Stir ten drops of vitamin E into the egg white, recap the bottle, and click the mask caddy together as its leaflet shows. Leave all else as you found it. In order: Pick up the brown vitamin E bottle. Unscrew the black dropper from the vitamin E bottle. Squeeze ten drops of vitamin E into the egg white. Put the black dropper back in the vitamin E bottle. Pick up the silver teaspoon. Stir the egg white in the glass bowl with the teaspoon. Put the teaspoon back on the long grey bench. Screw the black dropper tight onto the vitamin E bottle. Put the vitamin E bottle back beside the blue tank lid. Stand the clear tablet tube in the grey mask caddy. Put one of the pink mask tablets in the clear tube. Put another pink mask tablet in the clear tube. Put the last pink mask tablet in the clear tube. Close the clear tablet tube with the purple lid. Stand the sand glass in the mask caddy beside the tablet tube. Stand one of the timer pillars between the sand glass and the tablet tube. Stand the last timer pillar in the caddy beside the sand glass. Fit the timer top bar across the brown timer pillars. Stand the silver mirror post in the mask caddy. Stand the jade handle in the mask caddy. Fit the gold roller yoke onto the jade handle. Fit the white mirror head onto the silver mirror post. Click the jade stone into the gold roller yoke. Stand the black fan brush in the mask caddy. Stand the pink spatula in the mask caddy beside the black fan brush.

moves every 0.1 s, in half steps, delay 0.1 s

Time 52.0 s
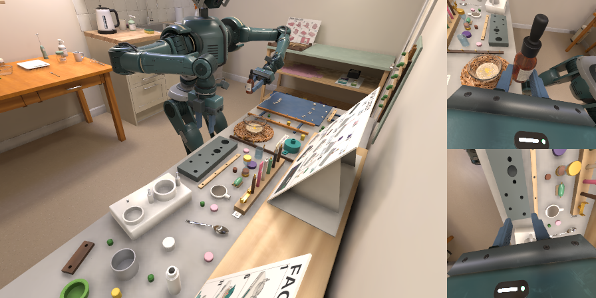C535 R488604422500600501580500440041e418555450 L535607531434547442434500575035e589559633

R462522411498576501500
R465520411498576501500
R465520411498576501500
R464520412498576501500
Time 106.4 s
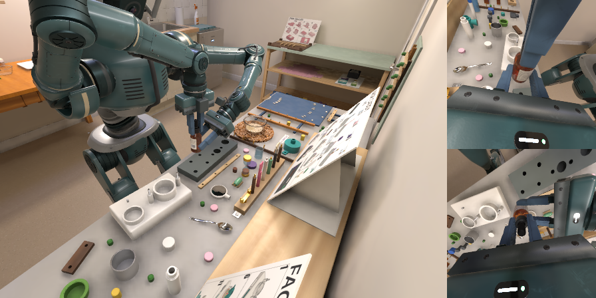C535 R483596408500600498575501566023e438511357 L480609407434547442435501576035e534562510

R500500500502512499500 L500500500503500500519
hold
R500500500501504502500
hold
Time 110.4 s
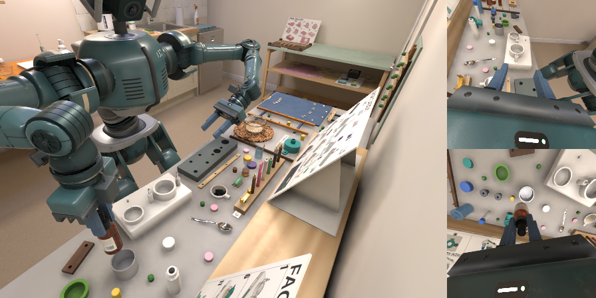C535 R447596315501600500508500600023e372545325 L490602416434547442434502576054e530560522

R465504398499474498500
R464504397497472500500e504496499
R464504397497472500500
R465504398497474500500
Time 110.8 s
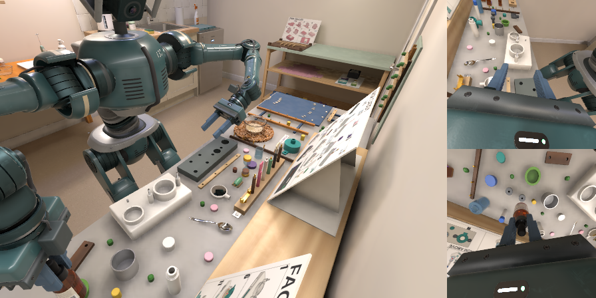C535 R439597292502600500487500599023e370547325 L490602416434547442434502575054e530560522

R465506398499474498500
R470508405499474498500
R477520427497480500500
R487532452497488500500
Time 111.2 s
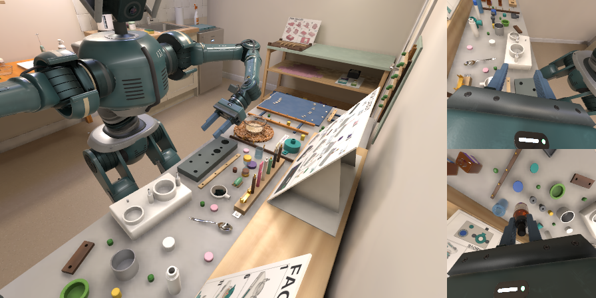C535 R430599270502600500468500595023e376547324 L490602416434547442434502575054e530560522

R496536475
R500532490
R500518497
hold
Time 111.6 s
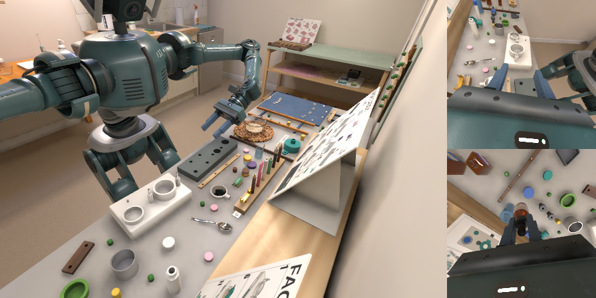C535 R428607263502600499463501593023e380549323 L490602416434547442434502575054e530560522

hold
hold
hold
R506514501500498500500
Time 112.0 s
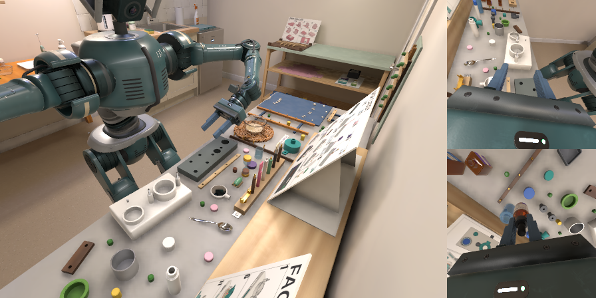C535 R428607263502600499463502593023e380549323 L490602416434547442434502576054e530560522

R510532500
R510548500
R507556500501500502500
R503558500
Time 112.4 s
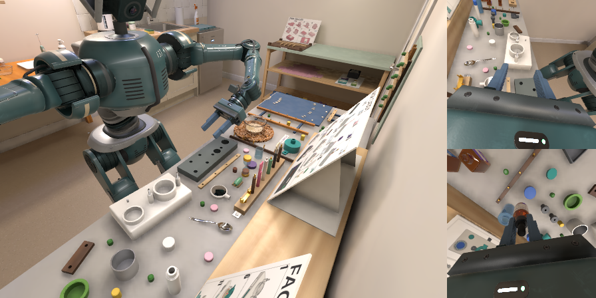C535 R430614263502600499462502593023e382551322 L490602416434547442434502576054e530560522

R500556500
R500548500
R500536500
R500520500
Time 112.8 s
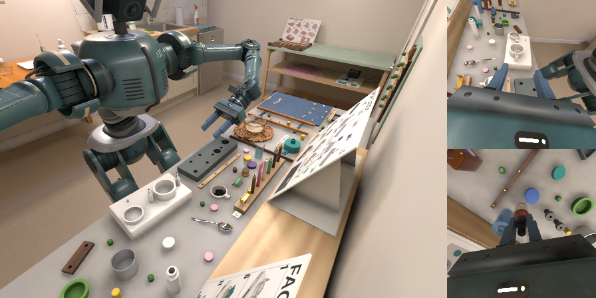C535 R430626263502600500462501593023e384555322 L490602416434547442434502576054e530560522

hold
hold
hold
hold
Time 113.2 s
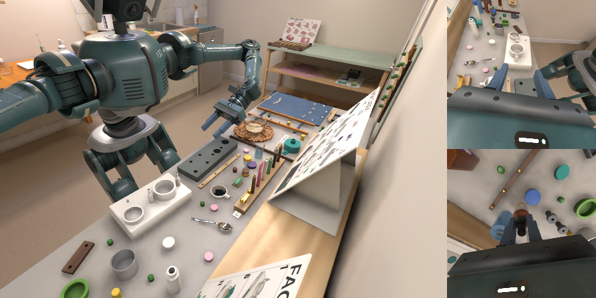C535 R430629263502600500462501592023e385556321 L490602416434547442434502576054e530560522

hold
R500504500
R500508500
R500510500
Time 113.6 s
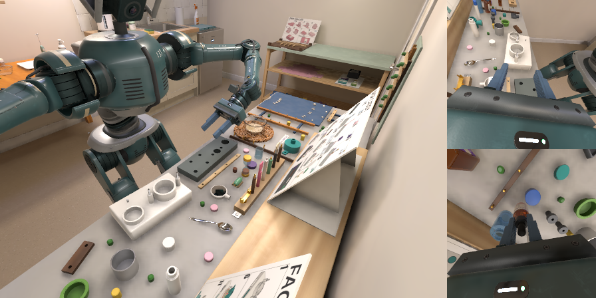C535 R430629263502600500462501593023e385556321 L490602416434547442434502576054e530560522

R500510500
R500510500
R500508500
R500500500
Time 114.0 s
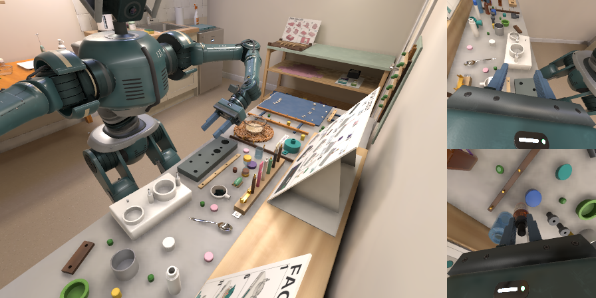C535 R430631263502600500462501592023e385557321 L490602416434547442434502576054e530560522

hold
hold
hold
hold
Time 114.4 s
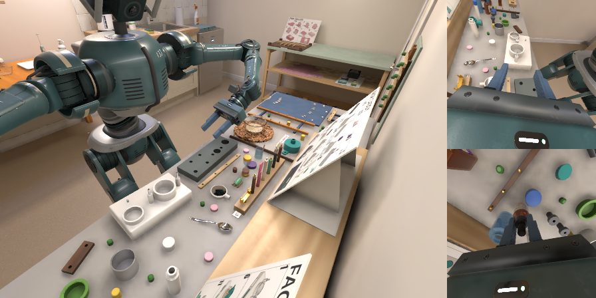C535 R430631263502600500462501592023e385557321 L490602416434547442434502576054e530560522

hold
R500500500500500500511 L510500513
R500498500 L522500526
R500484500 L541500547
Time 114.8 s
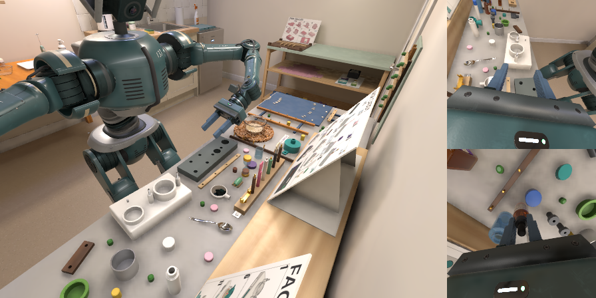C535 R430631263502600500462501592025e385557321 L491602417434547442434502575054e530560523

R500464500 L555500566
R501442502 L562500576
R503430508500500500523 L564500577
R520446533 L564500577
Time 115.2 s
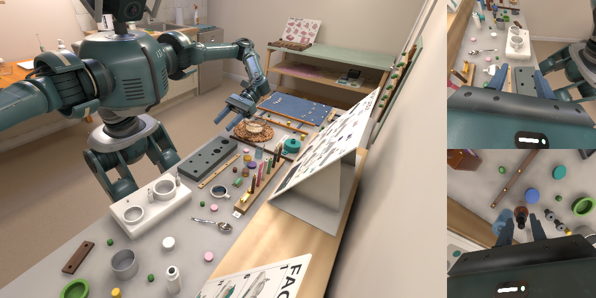C535 R430623263502600500462501592034e384555322 L503602430434547441434502575054e524561535

R537468562500498500500 L566500578
R547486582 L566500578
R552496591 L565500579
R554500595e498488501 L564500577
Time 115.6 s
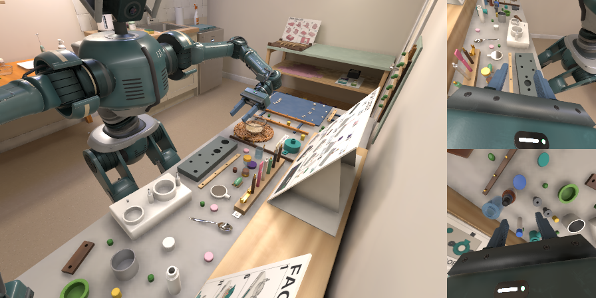C535 R437615275502600499461501592057e378552323 L517602447434547441434502575054e517561544

R553502593501498502500 L560500570
R554502595 L544500552
R554502595 L527500532
R553500593500498500500 L514500515
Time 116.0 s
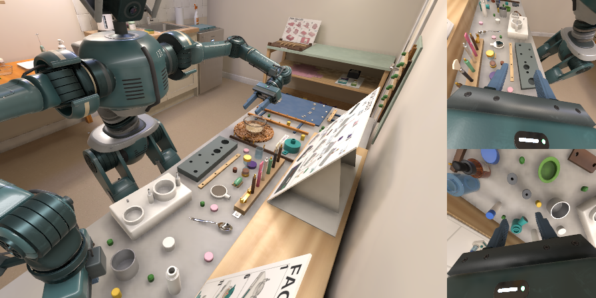C535 R450615296501600499460501592057e379550323 L530602462434547441434502575054e514561547

R555500592
R556500593e549482498
R554500595e553478500
R553500593e560480502
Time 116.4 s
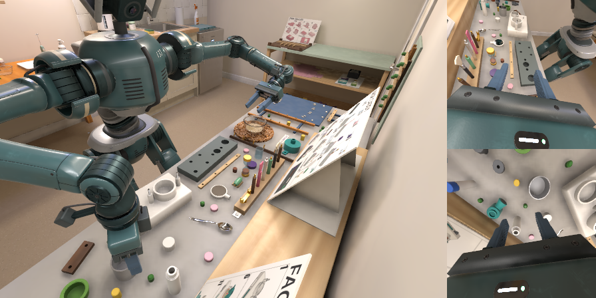C535 R462615317501600499460501591057e388547322 L532602463434547441434502575054e514561547

R555500592502498499500
R555500592
R554500595500498500500
R553500593
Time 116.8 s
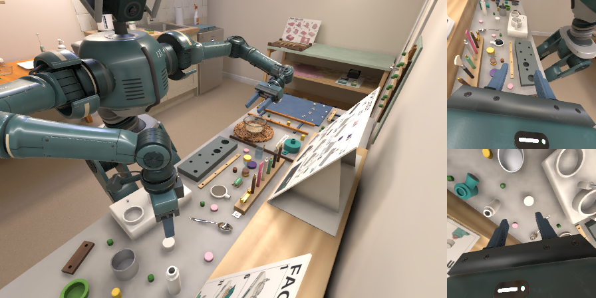C535 R474615338501600499459501591057e402543323 L532602463434547442435502576054e514561547

R554500595e584488524
R554500595503498500500e583486530
R553500593
R555500592500498500500
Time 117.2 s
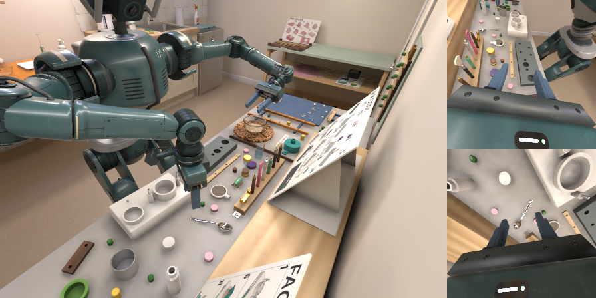C535 R486615359500600499458501591057e420541328 L532602463434547442435502576054e514561547

R555500592
R553504593
R554506595
R555510592502498499500e571504564
